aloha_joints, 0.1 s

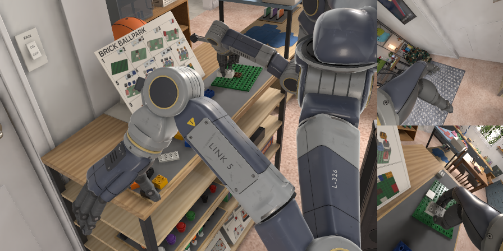R joints 54 24 -38 89 -23 -100 74, 409 -482 66, 0 -1 -100, -13 -99 1, 26, tips 15 25 124, 24 66 125, 6 66 125, -10 43 56, -22 42 51. L joints 85 71 -61 119 53 -102 49, 402 411 296, 0 0 -100, -82 -57 0, 96, tips 15 12 123, 21 -106 124, 4 -106 125, -13 -107 122, -28 -104 102. Torso joints 687. Base. Camera 144 747 755, 27 -75 -60, -96 -28 -9
[1.489, 1.238, -1.068, 2.079, 0.918, -1.778, 0.849, 1.00, 0.015, 0.012, 0.123, 0.021, -0.106, 0.124, 0.004, -0.106, 0.125, -0.013, -0.107, 0.122, -0.028, -0.104, 0.102, 0.950, 0.418, -0.671, 1.558, -0.395, -1.746, 1.297, 0.27, 0.015, 0.025, 0.124, 0.024, 0.066, 0.125, 0.006, 0.066, 0.125, -0.010, 0.043, 0.056, -0.022, 0.042, 0.051, 0.687, 0.000, 0.000, 0.000]

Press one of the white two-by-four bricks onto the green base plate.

[1.489, 1.238, -1.068, 2.080, 0.919, -1.778, 0.849, 1.00, 0.015, 0.012, 0.123, 0.021, -0.106, 0.124, 0.004, -0.106, 0.125, -0.013, -0.107, 0.122, -0.028, -0.104, 0.102, 0.907, 0.403, -0.675, 1.537, -0.401, -1.757, 1.358, 0.12, 0.016, 0.050, 0.116, 0.022, 0.052, 0.121, 0.005, 0.053, 0.120, -0.010, 0.043, 0.056, -0.021, 0.042, 0.051, 0.687, 0.000, 0.000, 0.000]
